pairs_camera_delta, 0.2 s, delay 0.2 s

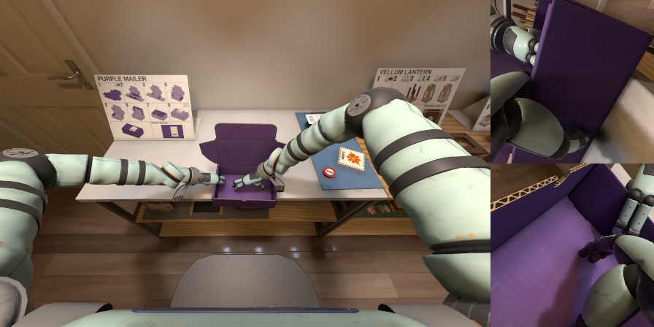R 20 110 677, 0 62 78, -100 -2 1, 81, tips 13 -21 98, 17 99 98, 3 102 95. L -116 77 682, 16 20 97, -99 8 14, 6, tips 11 -34 103, 18 -52 104, 4 -53 105. Base. Head 0 49. Camera 1412, 0 -60 -80

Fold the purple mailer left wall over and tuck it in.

R: position x=+1 y=+9 z=+9 rotation rx=-0.4 ry=+0.6 rz=-1.0 thumb thumb_x=+0 thumb_y=+12 thumb_z=+5 index index_x=+1 index_y=-8 index_z=+3 middle middle_x=+1 middle_y=-2 middle_z=+2 | L: position x=+1 y=+9 z=+13 rotation rx=+0.1 ry=+0.0 rz=+0.2 grip=-6 thumb thumb_x=+2 thumb_y=-6 thumb_z=-2 index index_x=+0 index_y=+0 index_z=+0 middle middle_x=+0 middle_y=+1 middle_z=+0 | base forward=+0 left=+0 turn_left=+0.0
